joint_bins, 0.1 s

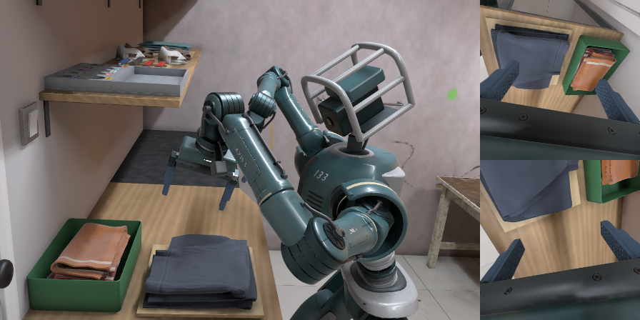R joints 145 38 -105 128 -69 79 -6, 352 -110 1088, 42 1 -91, 91 2 42, 110. L joints 109 57 -66 102 109 -106 -37, 424 242 1149, 24 -24 -94, 97 2 24, 110. Torso joints 320. Base. Camera 386 1117 1516, -5 -95 -31, -100 4 6

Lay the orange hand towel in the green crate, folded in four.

done
